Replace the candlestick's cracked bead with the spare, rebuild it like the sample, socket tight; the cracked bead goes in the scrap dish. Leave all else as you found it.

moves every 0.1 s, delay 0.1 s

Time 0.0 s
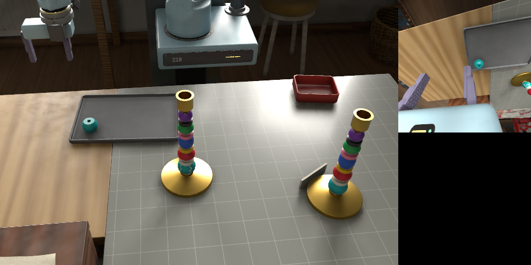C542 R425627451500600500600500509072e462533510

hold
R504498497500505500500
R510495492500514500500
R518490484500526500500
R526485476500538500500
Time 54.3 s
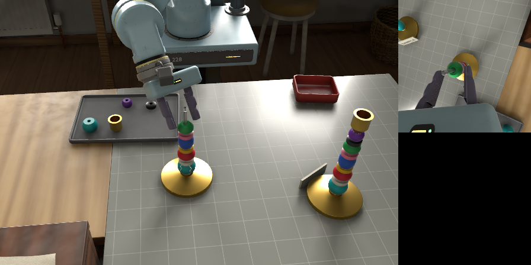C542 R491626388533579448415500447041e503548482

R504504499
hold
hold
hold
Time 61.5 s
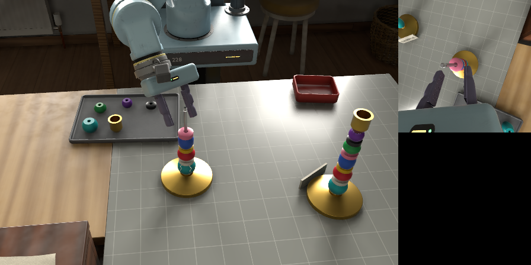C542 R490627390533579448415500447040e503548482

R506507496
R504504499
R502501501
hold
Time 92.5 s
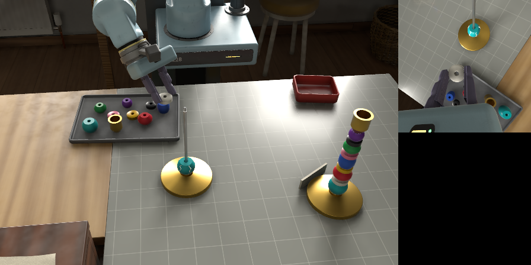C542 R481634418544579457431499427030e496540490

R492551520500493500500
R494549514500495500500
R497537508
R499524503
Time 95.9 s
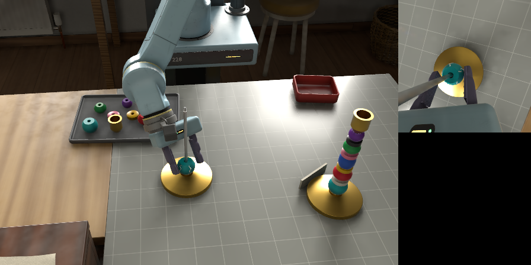C542 R491655387533579448416500446048e506564469

R500500501500500500460
R500500501500500500460
R500500500500500500460
R499500499500500500463
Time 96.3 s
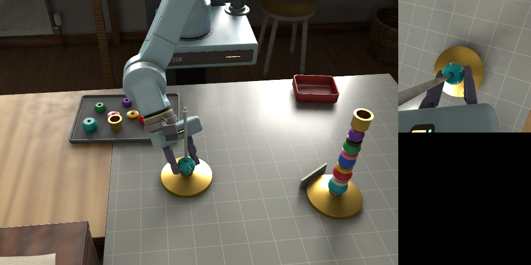C542 R491655387533579448416500446036e506564469

hold
hold
hold
hold
R499491499
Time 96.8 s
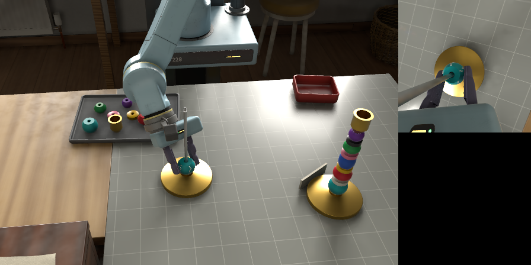C542 R492655387534579448416500446035e506564469

R499480499
R499463499
R499452499
R499445499
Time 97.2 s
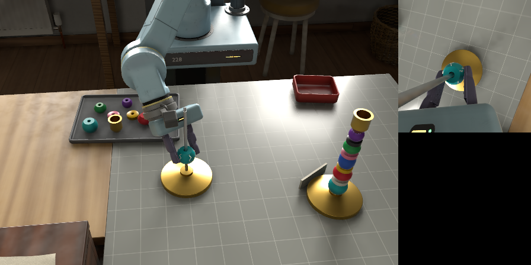C542 R492644387534579448416500446035e506560472

R500445499
R500444499
R500447499
R500459499
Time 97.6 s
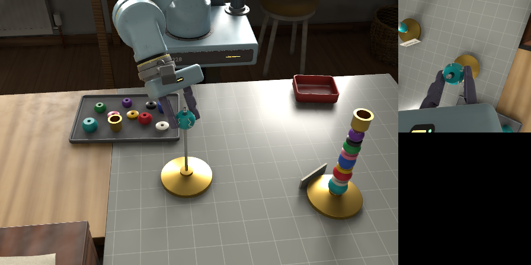C542 R492621387533579448416500446035e507550481

R500472500e504494508
R500486500e504498504
Re502499501
hold
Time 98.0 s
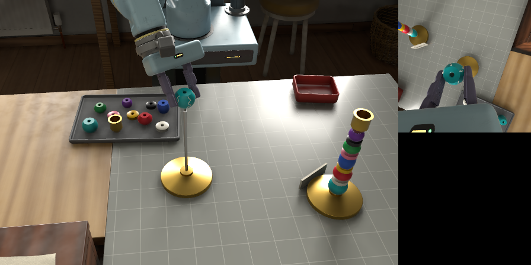C542 R492611388533579448416500446035e508547484

hold
R500500500
hold
R503500503500500501500
R509500508501500501500
R520500518503500502500
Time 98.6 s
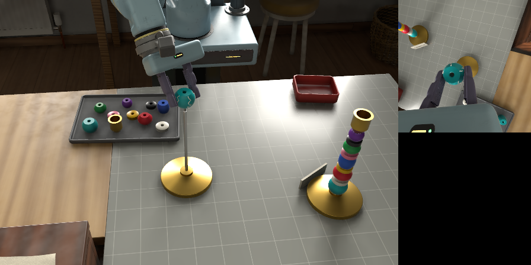C542 R492611388533579448416500446035e509546485

R531502529504501502500
R540505536504500503500
R543510539505500504500
R543513539506500504500
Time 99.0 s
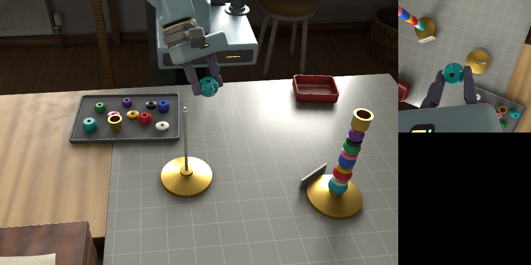C542 R505612399530582452416500446035e517540494

R543514540506500503500
R543514540506500503500
R542513539506500504500
R544514540506500504500
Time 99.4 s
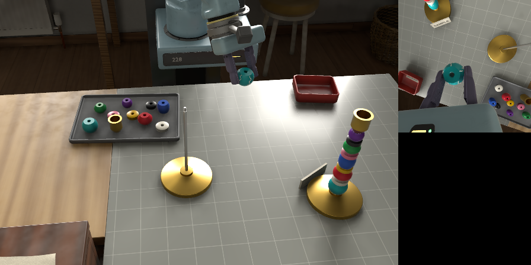C542 R524618416526587459415500447035e528535507

R543514540505500503500
R542514539505500503500
R543514540506500504500
R544514540506500504500
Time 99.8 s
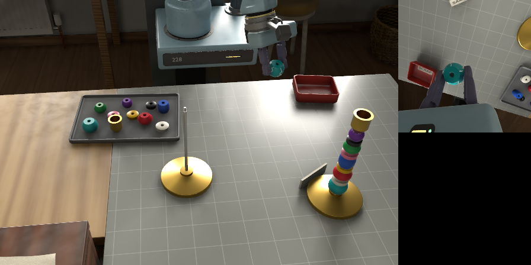C542 R543624433521592466415500447035e538533519

R543513539505500503500
R542515539505500503500
R543518539505500503500
R537523535505500503500
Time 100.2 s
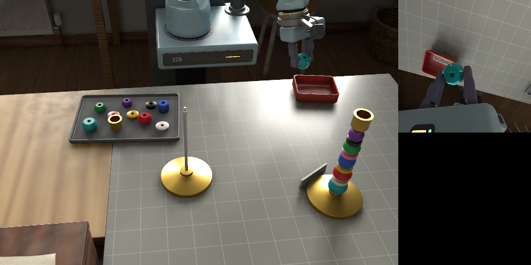C542 R562630450516595474415500447035e549536531

R528531527504500502500
R520541518503500502500
R510548509
R503545503
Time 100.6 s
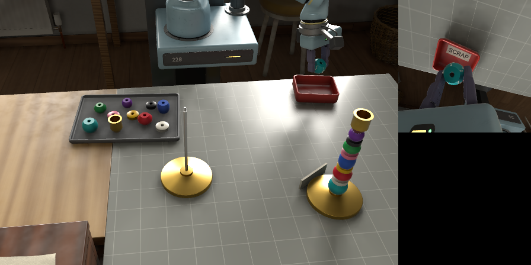C542 R576644462512597479415499447035e561543536

R500532501
R500519501
R500510500
R500504500500500500510
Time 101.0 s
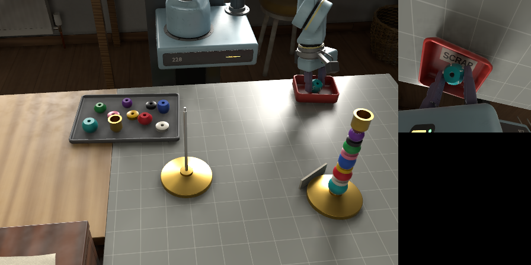C542 R576659463512597480415499447035e565550529

R500502500500500500509
hold
hold
hold
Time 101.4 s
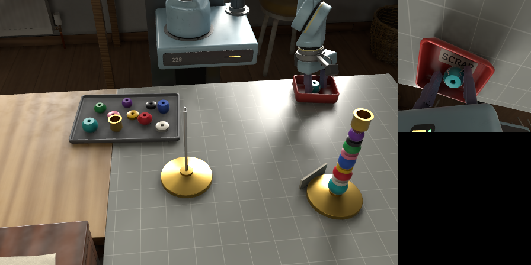C542 R576660463512597480415500447044e565550528

hold
R498490499
R496479498
R489468496499499499500
R480464493499498499503
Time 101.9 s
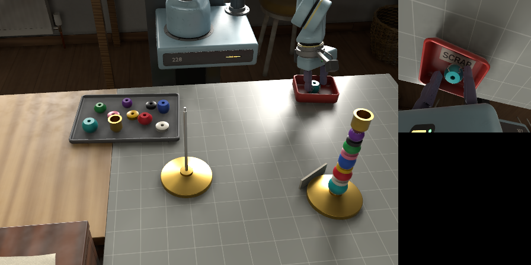C542 R576656463512597479415500447044e564548530

R462476489498498498500
R447492485496497498500
R440500483496496497500e458482470
R441500484496496497500e457486469
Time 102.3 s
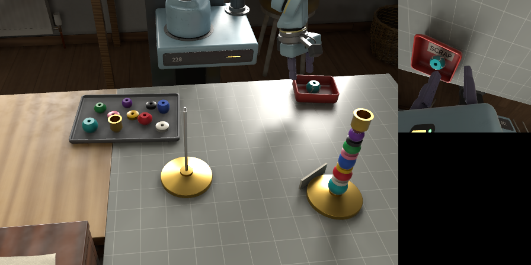C542 R560646458516596476417500444047e550538527

R442501484496496497500
R441502483496495497500
R440502483497495497500
R439501483496496497500
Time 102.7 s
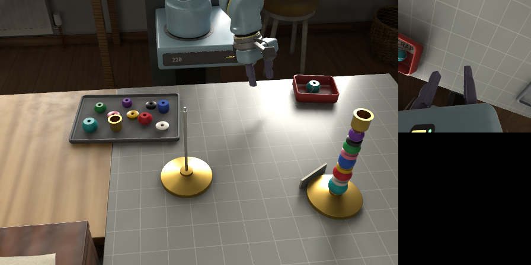C542 R534646451522593472421500438047e531533513

R439501483496496497500
R438502483496495497500
R438502482496495497500
R438502482496496497500
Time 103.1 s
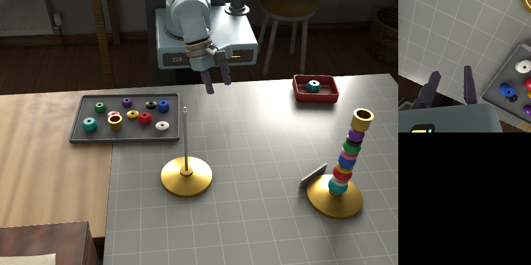C542 R507647444528590468425500433047e515534502

R438502482497496496500
R439502483497495496500
R437501483496496496500
R438501483496496496500
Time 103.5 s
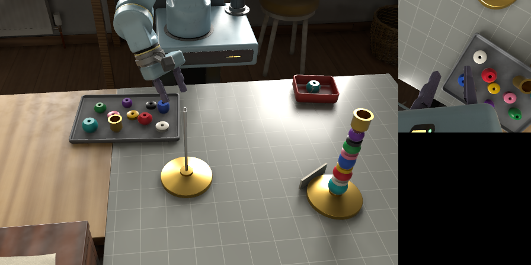C542 R480648437536587466430500428047e497539491

R439502483496496497500
R438502483497496497500e457525482
R439502483497496496500e456527484
R443502484497496496500
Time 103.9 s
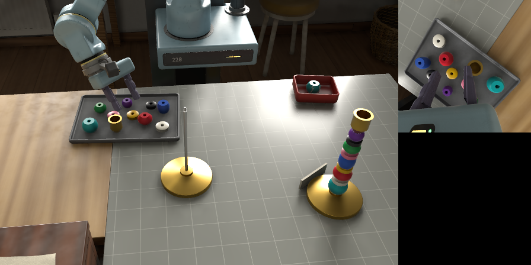C542 R452648430543583463435500424047e478549483

R454501487497497497500
R468500491498498498500
R486500496
R496500499499500500500
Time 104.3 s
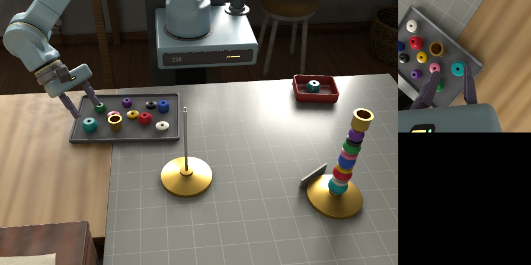C542 R432649425548579463439500421047e461559479

hold
hold
R505510497
R510520495
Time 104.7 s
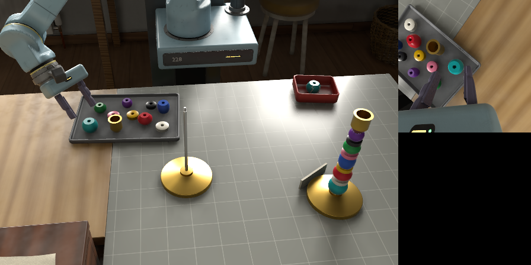C542 R431649425548579462439500421047e461559479

R508525496
R504523500
R502516502500500499500
R502508502
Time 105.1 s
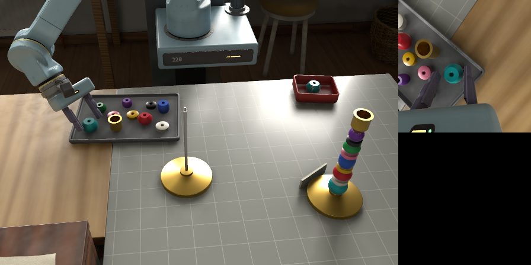C542 R434658423548579462439500421047e460564476

hold
hold
R500499500500500500460
R500499500500500500460
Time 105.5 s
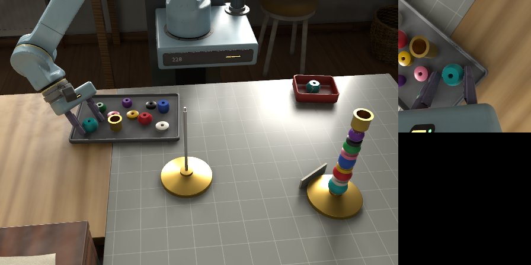C542 R434660424549579462439500421047e460565475

R500500500500500500460
R500500500500500500463
hold
hold
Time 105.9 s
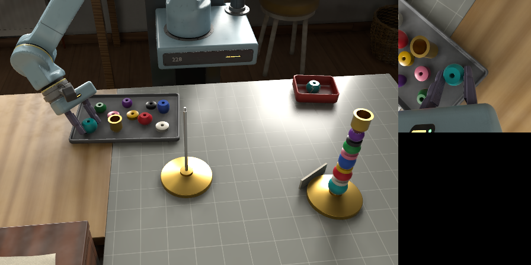C542 R434660424549579462439500421035e460565475

hold
hold
R500492500
R502482499
R510470495500502500500
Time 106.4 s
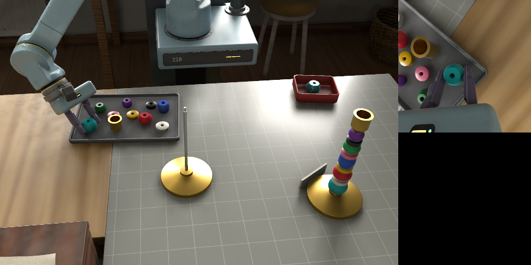C542 R434659424549579462439500421035e460564476

R520462489500504500500
R531461483500506501500
R538466479500507500500
R543468476500507500500
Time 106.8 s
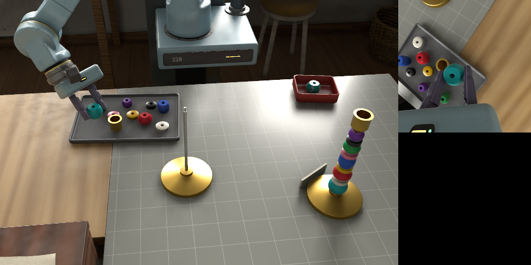C542 R442644419546579460435500424035e470554480

R542469477500508500500
R543468477500508500500
R542469477500508500500e538489508
R543468476500508500500
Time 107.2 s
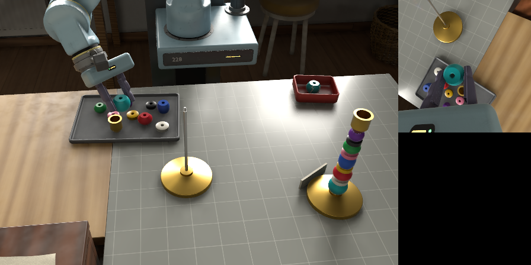C542 R461630409542579455426500432035e486547483

R543468477500508500500
R540468478500508500500
R537472479500507500500
R528480484500505500500
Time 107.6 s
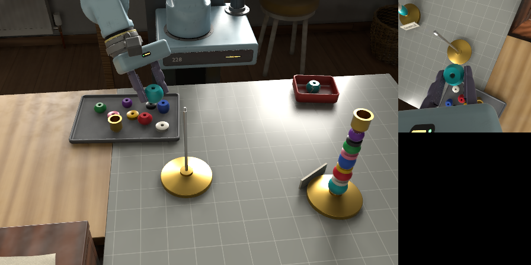C542 R479616398536579450419500442035e501543487

R517487490499503500500
R508494496
hold
hold
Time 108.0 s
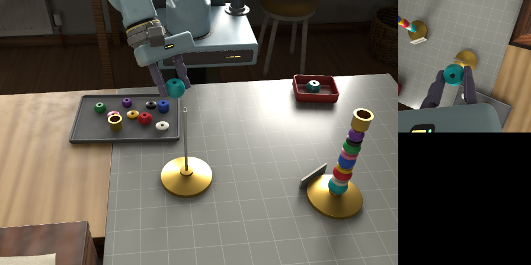C542 R488610393533579448416500446035e507543488

hold
R505500493501500500500
R509500487
R511502486
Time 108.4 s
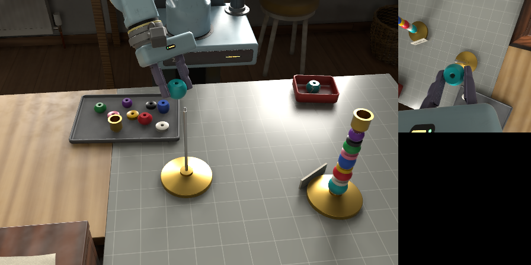C542 R489610391533579448416500446035e507543487

R508502489
R505503493
R502506497
R500507499
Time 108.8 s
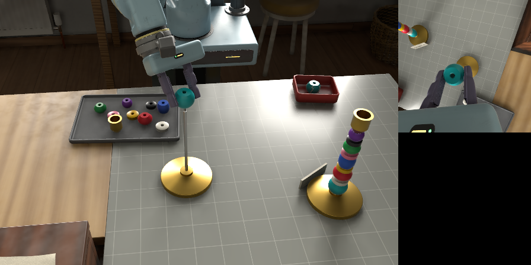C542 R492611387533579449416500446035e509547484

R500510500
R500517500
R500525501
R500534500
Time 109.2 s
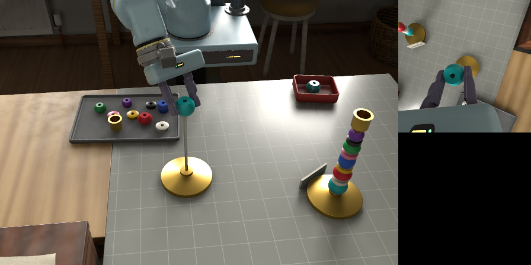C542 R492617387533579448416500446035e509548483

R500538500
R500543500
R499546500e500520484
R499546500e500522483
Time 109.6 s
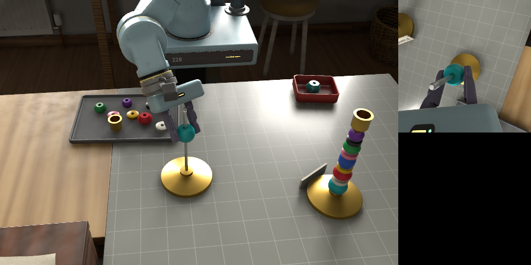C542 R492635387533579448416500446035e508554478

R500542501
R500535501
R499527500
R499517500
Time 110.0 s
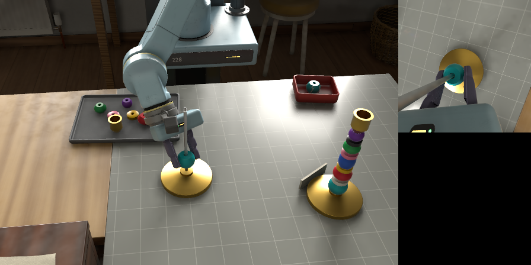C542 R492652387533579448416500446035e508562471

R500509500500500500512
hold
hold
hold
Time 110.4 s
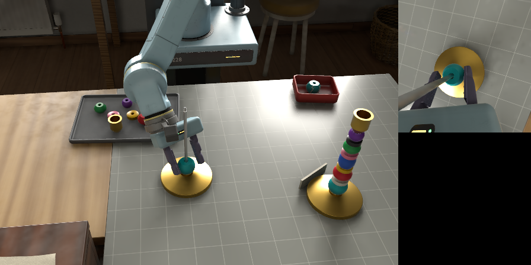C542 R492656387533579448416500446047e507565469

hold
hold
R496493504
R490486510
R484480522500497500500
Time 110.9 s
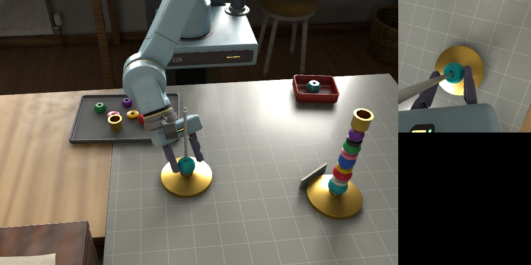C542 R491654388533579448416500446047e507564470

R482480535500493500495
R480488547500489500500
R479499554500485500500
R478504554501483500500
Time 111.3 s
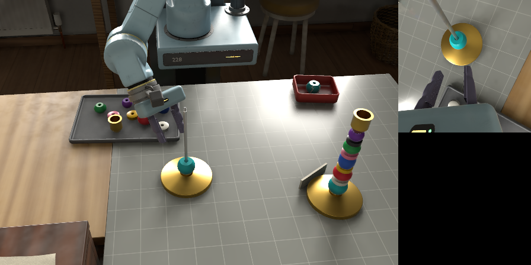C542 R483647405539579452423500436042e500553477

R480504551501484499500
R485503539500488499500
R490503526500492500500
R496501512
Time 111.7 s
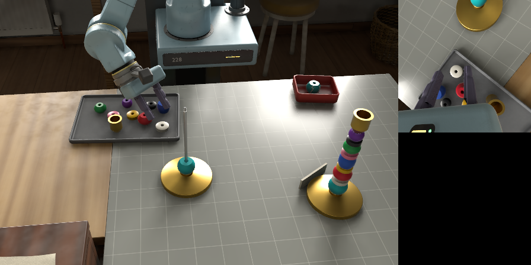C542 R475649425548579461437500422042e489547482

hold
hold
hold
R505510497500499500500
R509520495e505514486
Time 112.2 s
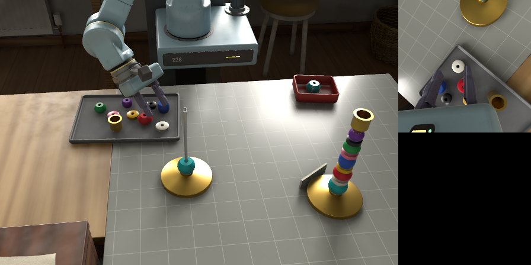C542 R475649426549579462439500421042e487546483

R508525496
R504523500
R501516502
R501507502
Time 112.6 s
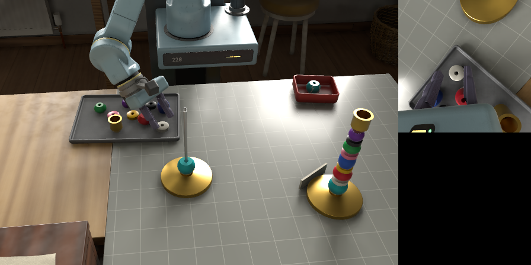C542 R478658425549579463440500420042e488553477

hold
hold
R500500500500500500460
R500500500500500500460
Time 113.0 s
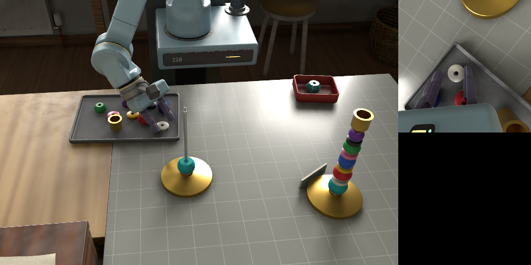C542 R478660426549579463439500420042e488553477

R500500500501500500460
hold
hold
hold
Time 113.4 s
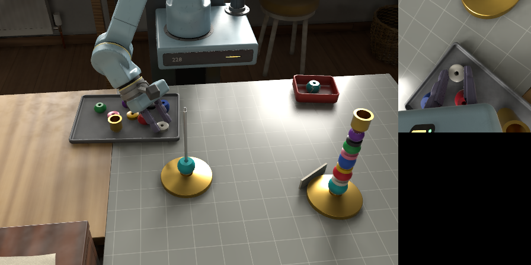C542 R478660426549579463439501420030e488553477

hold
hold
R500491500
R501480498
R503465490499503500500
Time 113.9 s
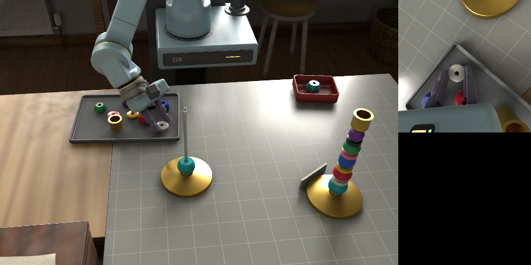C542 R478659426549579464439501420029e488553477

R506455481500506500500
R510451472500509500500
R513452464500511500500
R513453462500512500500
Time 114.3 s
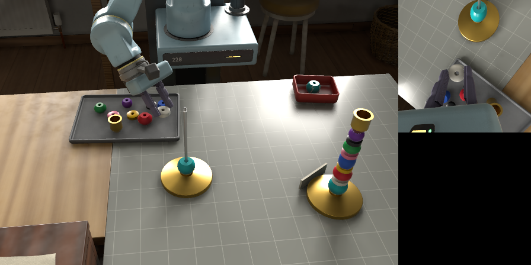C542 R480641418546579459433501426029e494544485

R513453462500512500500
R513454463499511500500
R512458465499511500500
R509467474500509500500
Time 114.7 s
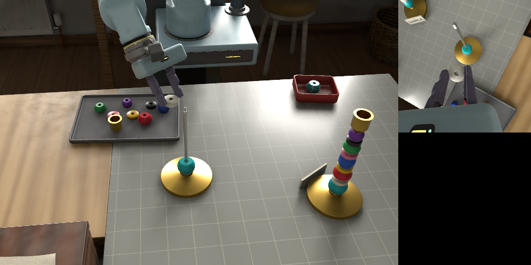C542 R486620401538579452421501438029e503542488

R506479483500506500500
R503491492
hold
hold
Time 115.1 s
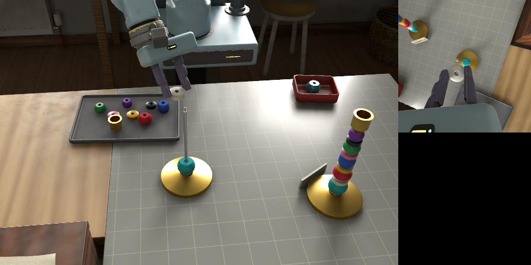C542 R489610393533579449416501446029e507543488

R503500494
R507499489499500500500
R509501488
R508502491
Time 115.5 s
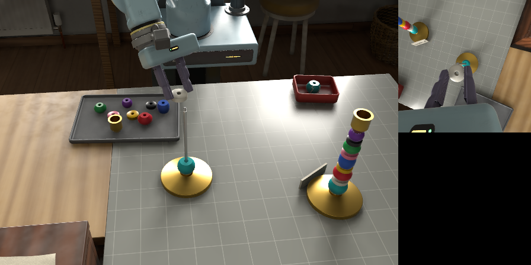C542 R490610391533579448416500446029e507544487

R505505494
R502505497
R500507499
R500511500
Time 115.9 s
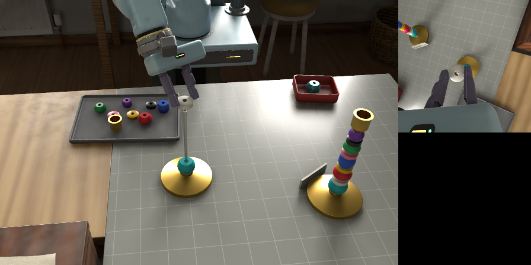C542 R492611388533579448416500446029e508546485

R500516500
R500521500e503508493
R499527500
R500532500
